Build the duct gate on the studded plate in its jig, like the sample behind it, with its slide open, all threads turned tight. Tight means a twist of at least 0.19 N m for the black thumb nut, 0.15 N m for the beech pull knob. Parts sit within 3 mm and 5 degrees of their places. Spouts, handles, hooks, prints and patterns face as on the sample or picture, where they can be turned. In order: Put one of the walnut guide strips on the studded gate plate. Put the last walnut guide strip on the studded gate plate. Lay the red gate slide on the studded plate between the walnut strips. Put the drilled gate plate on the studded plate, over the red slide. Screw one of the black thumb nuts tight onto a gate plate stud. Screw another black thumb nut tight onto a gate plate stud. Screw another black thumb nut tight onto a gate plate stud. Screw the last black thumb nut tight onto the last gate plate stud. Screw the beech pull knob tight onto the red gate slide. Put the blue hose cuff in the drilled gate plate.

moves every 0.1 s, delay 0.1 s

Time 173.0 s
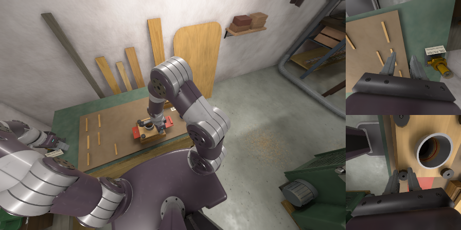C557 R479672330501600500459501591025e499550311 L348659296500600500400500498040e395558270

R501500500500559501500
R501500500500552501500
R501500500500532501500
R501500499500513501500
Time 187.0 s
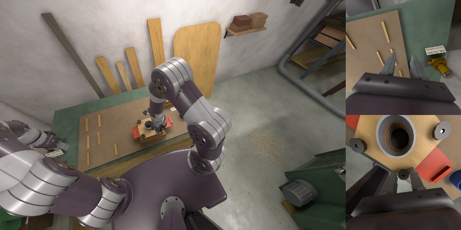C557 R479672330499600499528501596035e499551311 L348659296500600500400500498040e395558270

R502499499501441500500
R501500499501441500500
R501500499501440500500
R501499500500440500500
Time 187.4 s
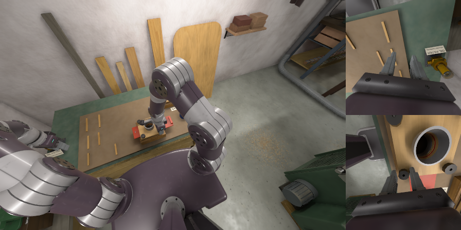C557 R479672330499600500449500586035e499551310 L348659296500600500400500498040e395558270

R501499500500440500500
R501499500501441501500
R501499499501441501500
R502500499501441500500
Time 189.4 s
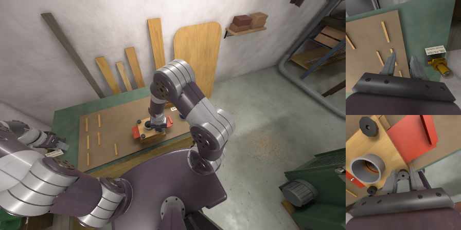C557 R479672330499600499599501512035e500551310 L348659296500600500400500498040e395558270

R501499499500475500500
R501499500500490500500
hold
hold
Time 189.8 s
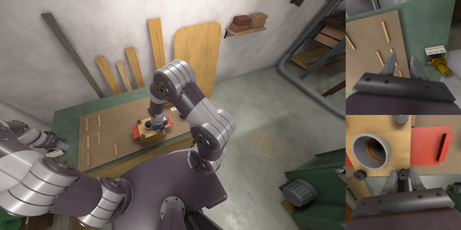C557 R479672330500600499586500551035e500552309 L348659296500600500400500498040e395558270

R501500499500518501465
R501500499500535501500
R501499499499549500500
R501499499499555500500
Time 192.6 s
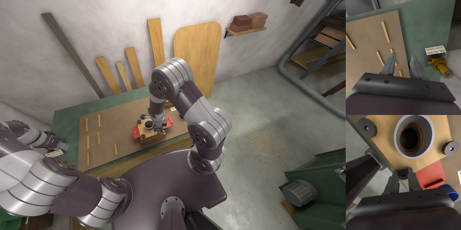C557 R480672330500600499512501599026e499551311 L348659296500600500400500498040e395557270

R501499499500526501500
hold
hold
hold
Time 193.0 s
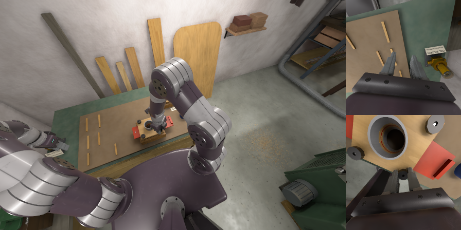C557 R480672330500600499550501587026e499551311 L348659296500600500400500498040e395558270

R501499499500484501510
R501499499500466501500
R501499500501452501500
R501499500501444501500
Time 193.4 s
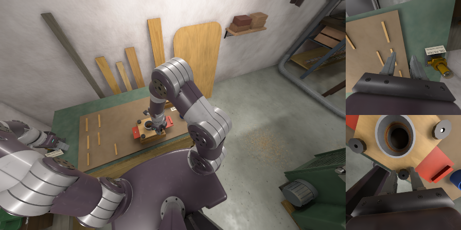C557 R480672330500600499529501596036e499551311 L348659296500600500400500498040e395558270

R500499500501441500500
R501500499501440500500
R501500499501441500500
R501499500500440500500
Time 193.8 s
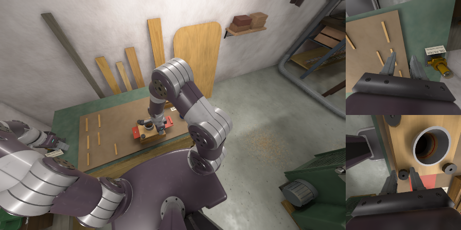C557 R479672330500600500450500587036e499551310 L348659296500600500400500498040e395558270

R501499500500441500500
R502499500500441501500
R502500499501441501500
R501499499501442500500
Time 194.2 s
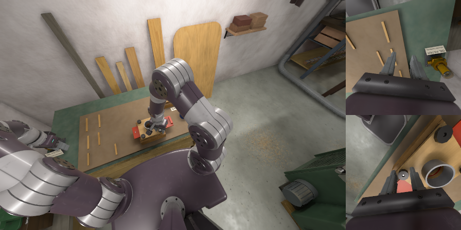C557 R479672330499600499402500519036e500551310 L348659296500600500400500498040e395558270

R501499499501447500500
R501499500500456500500
R501500500500475500500
R501500500500491500500
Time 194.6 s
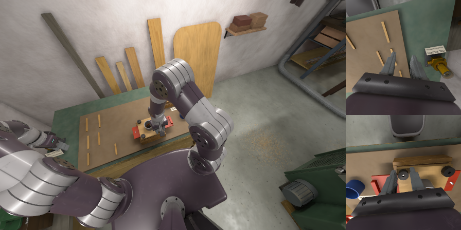C557 R479672330499600499415499447036e500551310 L348659296500600500400500498040e395558270

hold
hold
R501499499500517500464
R501499499500534500500
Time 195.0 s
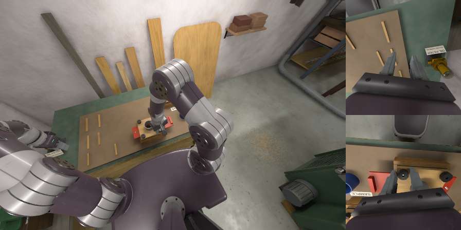C557 R479672330499600499420499440036e500551310 L348659296500600500400500498040e395558270

R502499499500548500500
R502499499499555500500
R502499499499558500500
R502500499499560500500
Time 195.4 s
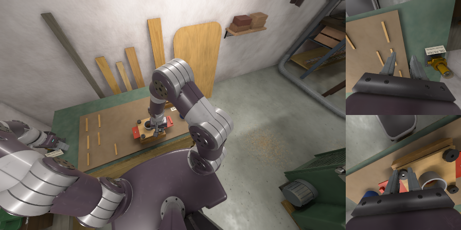C557 R479672330499600500400499498025e500551310 L348659296500600500400500498040e395558270

R501500499499560500500
R501499499498560500500
R501499500500500500500
hold
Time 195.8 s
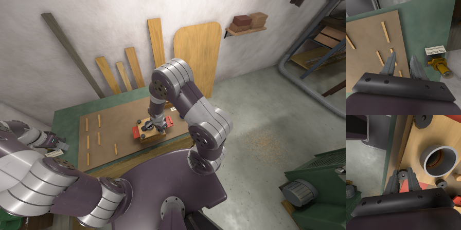C557 R479672330500600500432500573025e499551310 L348659296500600500400500498040e395558270

hold
hold
hold
R501499499500501500500
R501499499500509500500
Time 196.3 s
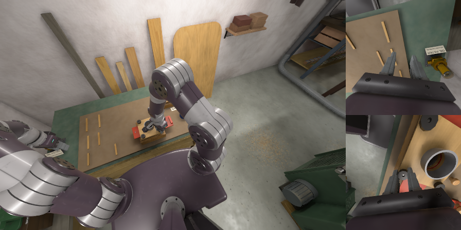C557 R479672330500600500419500558025e499551310 L348659296500600500400500498040e395558270

R501499499500517500500
R502499500500514500500
hold
hold
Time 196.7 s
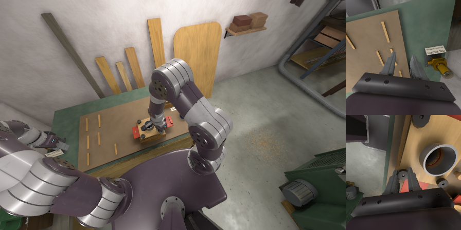C557 R479672330500600500428500569025e499551310 L348659296500600500400500498040e395558270

R501499500500502500500
hold
hold
R501499500500507500500
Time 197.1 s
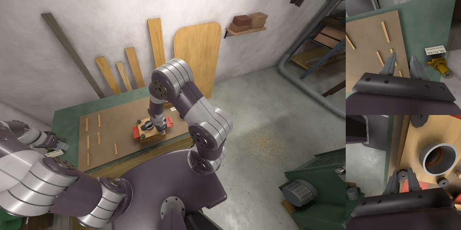C557 R479672330500600500429500570025e499551310 L348659296500600500400500498040e395558270

R501499500500513501500
R502499500500511501500
hold
hold
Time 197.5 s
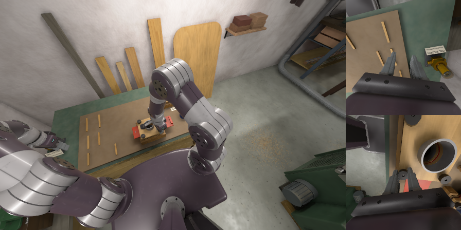C557 R479672330500600500437500577025e499551310 L348659296500600500400500498040e395558270

hold
R501499500500502500515
hold
R501499500500501501500
hold
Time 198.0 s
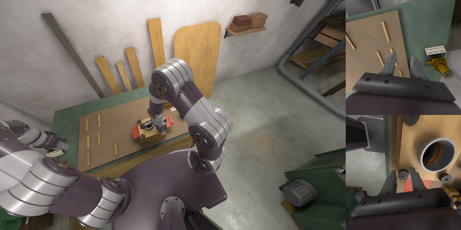C557 R479672330500600501438500578040e499551310 L348659296500600500400500498040e395557270

R502495499
R502487499
R499475503500498500500
R497464508500493500500
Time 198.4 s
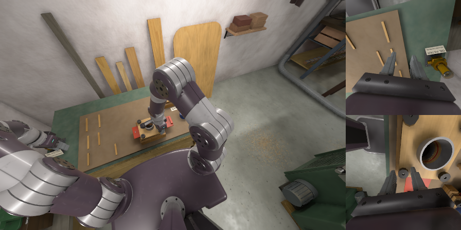C557 R480670330499600501438499578040e501550309 L348659296500600500400500498040e395558270

R491464520500482500500
R485476535500467499500
R480492546500456499500
R479504549500452500500
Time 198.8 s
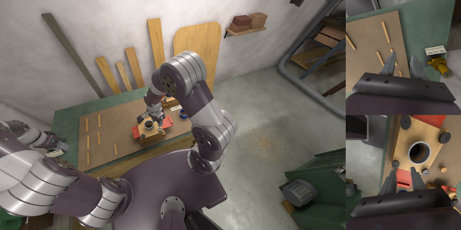C557 R475657339499600501420499560040e504545308 L348658296500600501400500498040e395558270

R479510549501452500500
R479511548501451500500
R479512547501451501500
R479515547501451501500
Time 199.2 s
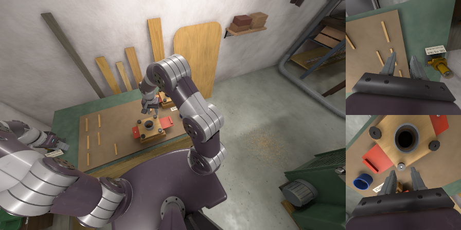C557 R466660358500600499400500495040e498555320 L348659296500600500400500498040e396557270

R481519543502455501500
R485522535502463501500
R490522524501474500500
R495519513501486500500
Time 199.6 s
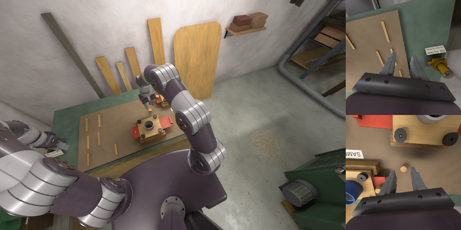C557 R458668376500600499422499438040e492569331 L348659295500600500400500498040e396557269

R499515505501494501500
R501510501
R501507500
R501504499
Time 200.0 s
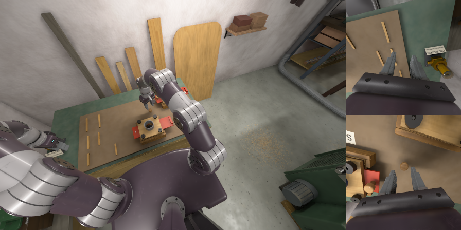C557 R457674380500600499431499428040e490576335 L348659295500600500400500498040e396557269

R501502499
hold
hold
hold
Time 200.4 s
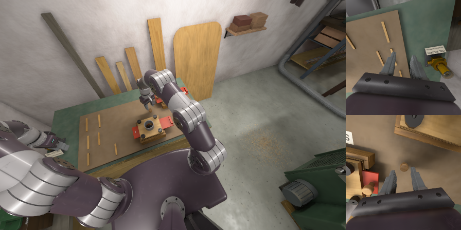C557 R456676380500600500431499428040e490577335 L348659295500600500400500498040e396557269

R501506499
R500513498500499500500
R500518498
R500519498
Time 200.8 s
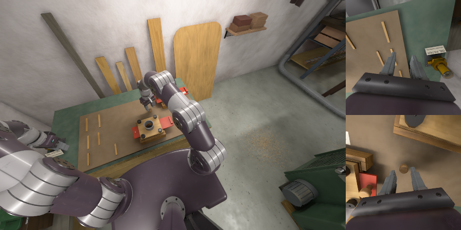C557 R456679379500600500432499427040e489578335 L348659296500600500400500498040e395557269

R501517498
R502513499
R501506500
hold
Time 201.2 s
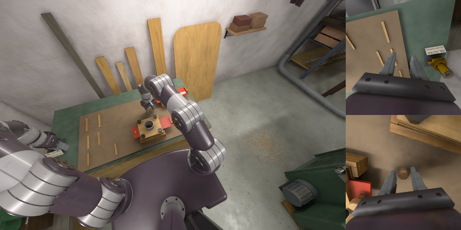C557 R456686379500600499432499427040e488583336 L348659295500600500400500498040e396557269

R501499499
hold
R501499499500500500460
hold
hold
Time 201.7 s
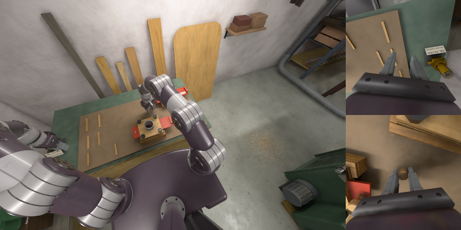C557 R456686379500600500432500427026e488584337 L348659295500600500400500498040e396557269

R502499500
hold
hold
hold
R501491499
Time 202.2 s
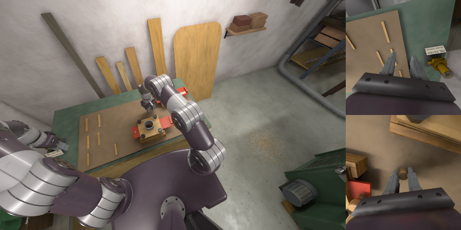C557 R456686379500600500432500427026e488584337 L348659295500600500400500498040e396557269

R501481499501499500500
R500467497501494500500
R499459492500487500500
R494455481500475500500
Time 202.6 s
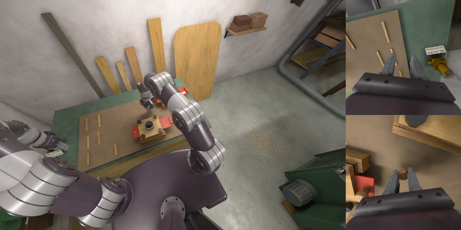C557 R456679378500600501434500425026e489578335 L348659295500600500400500498040e396557269

R489459468500464500500
R485471456500459499500
R482483449499457499500
R481492446499457499500
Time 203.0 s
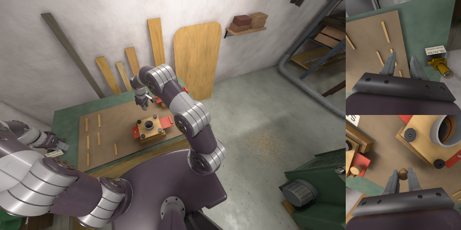C557 R452664367500600501473501404026e489565325 L348659295500600500400500498040e395557269

R481495446499457500500
R481497445499457500500
R481498445499458500500
R483502450499465500500
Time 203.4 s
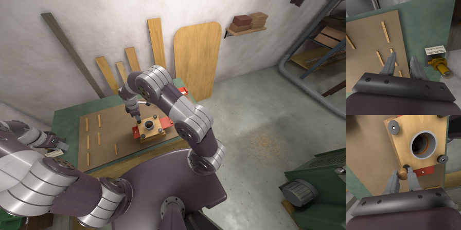C557 R443661346500600501534501406026e486559313 L348659296500600500400500498040e396557270

R486506458500473500500
R490511471500484500500
R495513483499493500500
R499512493
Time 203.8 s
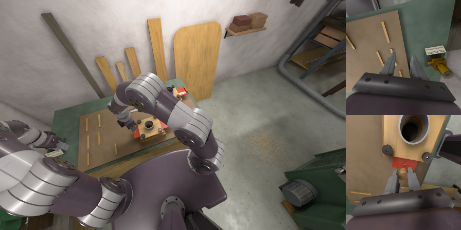C557 R437663329501600501568500426026e482558305 L348659296500600500400500498040e396557270

R501508497
R501505499
R501503499
hold
